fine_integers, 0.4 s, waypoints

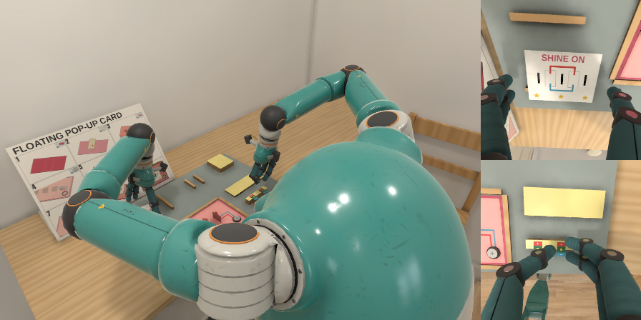R 374 -192 928, 21 -1 -98, 9 -100 3, 12, tips 0 -16 146, 12 14 146, -12 14 147. L 552 135 905, 1 18 -98, -100 0 -1, 126, tips 0 74 146, 12 -73 147, -12 -73 146. Base. Camera -159 411 1528, 60 -58 -55, -71 -70 -3
37392,-19236,92795,31004,1519,3209,1248,0,-1575,14581,1152,1371,14645,-1152,1396,14691,55182,13505,90534,-21278,21189,1736,12610,0,7439,14570,1152,-7328,14654,-1152,-7303,14646,0,0,0

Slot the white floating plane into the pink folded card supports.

37403,-19171,92752,30997,1512,3207,1320,0,-1551,14573,1151,1360,14641,-1152,1406,14686,55253,16006,92296,-21322,21212,1708,12610,0,7464,14575,1151,-7267,14668,-1152,-7296,14652,-25,-3,0
